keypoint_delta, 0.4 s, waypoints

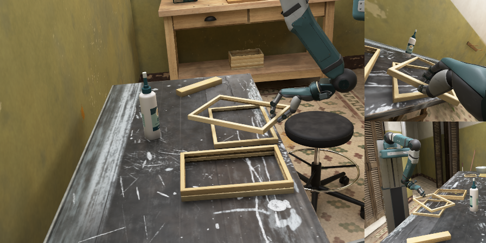R 264 600 1269, -53 85 -7, -70 -39 60, 8, tips 16 37 124, 21 60 126, 4 59 125. Camera 668, -4 42 91, 100 9 0

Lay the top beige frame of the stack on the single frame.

R502520503495497503505503493t500517494i499487495m500493497
